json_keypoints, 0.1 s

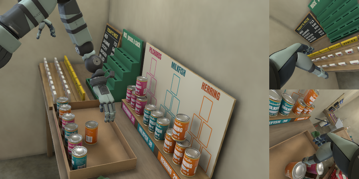R 380 -430 158, 0 -1 -100, -31 -95 1, 64, tips 13 1 104, 17 78 105, 3 78 105, -10 77 102. L 539 177 307, 0 0 -100, -100 0 0, 81, tips 13 10 103, 18 -89 104, 3 -89 105, -11 -90 102. Base. Camera -260 -990 669, 75 52 -42, 61 -79 11
{"right": {"points": [379.7, -428.7, 277.6, 392.6, -389.8, 157.2, 366.7, -470.1, 158.1], "thumb": [12.7, 0.7, 104.5], "index": [17.5, 77.7, 105.5], "middle": [3.0, 77.7, 105.2], "ring": [-10.3, 77.2, 102.2]}, "left": {"points": [539.0, 177.1, 426.9, 488.5, 177.1, 307.0, 589.1, 177.1, 306.8], "thumb": [12.6, 10.3, 103.3], "index": [17.7, -89.0, 104.3], "middle": [3.4, -89.5, 105.3], "ring": [-10.6, -90.1, 102.1]}, "base": [0.0, 0.0, 0.000]}

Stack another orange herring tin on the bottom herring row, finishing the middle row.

{"right": {"points": [369.1, -384.3, 257.1, 387.5, -346.8, 136.9, 352.0, -423.4, 137.3], "thumb": [12.8, 0.8, 104.5], "index": [17.4, 77.8, 105.5], "middle": [3.0, 78.1, 105.2], "ring": [-10.3, 77.4, 102.2]}, "left": {"points": [538.8, 177.1, 427.0, 488.2, 177.1, 307.1, 588.8, 177.1, 306.9]}, "base": [0.1, 0.1, 0.000]}
